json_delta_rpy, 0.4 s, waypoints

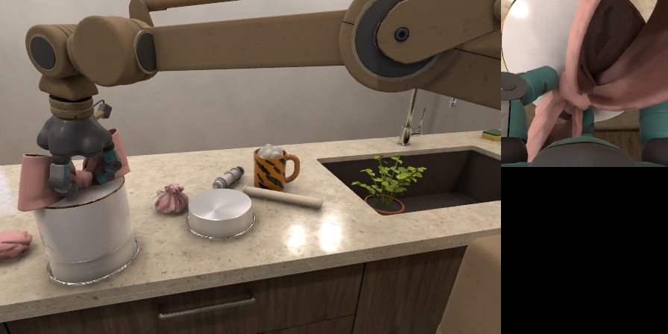R 731 -450 192, 14 -14 -98, -68 71 -20, 51, tips 0 -39 120, 30 17 118, -29 17 118. Camera 542 97 421, -20 -90 -39, -98 22 0

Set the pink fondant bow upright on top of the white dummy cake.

{"arm": {"position": {"x": -0.7, "y": 0.0, "z": -1.5}, "grip": 0.39, "thumb": {"thumb_x": 0.0, "thumb_y": -1.1, "thumb_z": 0.1}, "index": {"index_x": 0.8, "index_y": -0.1, "index_z": 0.0}, "middle": {"middle_x": -0.9, "middle_y": -0.1, "middle_z": 0.0}}}
